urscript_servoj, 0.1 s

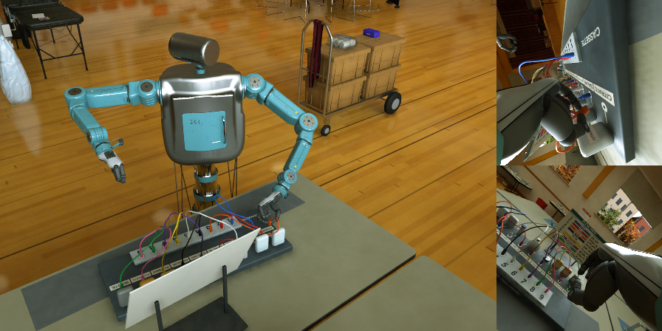R joints 58 91 -65 119 77 -21 10, 472 -351 293, 34 16 -93, 84 39 38, 6, tips 18 32 106, 18 62 108, 6 44 74. L joints 51 52 -83 86 17 4 -23, 555 223 82, 84 0 -55, 1 100 0, 1, tips 17 -35 106, 20 -56 108, 7 -45 62. Torso joints 388. Base. Camera 1916 -101 1244, -84 14 -53, 17 99 0
servoj([1.0180, 1.5840, -1.1383, 2.0735, 1.3382, -0.3724, 0.1727]) # right
rq_move(240) # right
set_thumb([0.018, 0.032, 0.106]) # right
set_index([0.018, 0.062, 0.108]) # right
set_middle([0.006, 0.044, 0.074]) # right
servoj([0.8829, 0.9017, -1.4494, 1.4983, 0.2934, 0.0638, -0.4093]) # left
rq_move(253) # left
set_thumb([0.017, -0.035, 0.106]) # left
set_index([0.020, -0.056, 0.108]) # left
set_middle([0.007, -0.045, 0.062]) # left
set_torso([0.388])
set_base([0.000, 0.000, 0.0000])

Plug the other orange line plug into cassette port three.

servoj([1.0172, 1.5849, -1.1394, 2.0749, 1.3304, -0.3701, 0.1798]) # right
set_middle([0.006, 0.044, 0.075]) # right
servoj([0.9107, 0.8520, -1.4824, 1.4090, 0.2946, 0.1014, -0.3960]) # left
rq_move(255) # left
set_thumb([0.018, -0.041, 0.103]) # left
set_index([0.020, -0.049, 0.104]) # left
